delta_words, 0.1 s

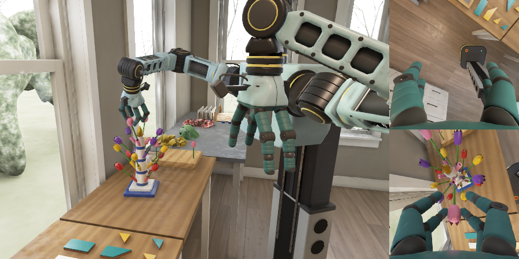R -236 234 1016, -9 90 43, 85 30 -44, 40, tips 19 -28 131, 19 28 131, -19 19 131, -19 -18 132. L 114 158 442, 0 100 0, -30 0 96, 112, tips 19 66 131, 19 -66 131, -19 -66 131, -19 66 131. Base. Camera 604, 0 26 97, 100 -1 0

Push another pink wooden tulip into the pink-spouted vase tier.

R away 1 open 1t500500499i500500500m500485495r500514495 L right 0 tipaway 0 B500500500
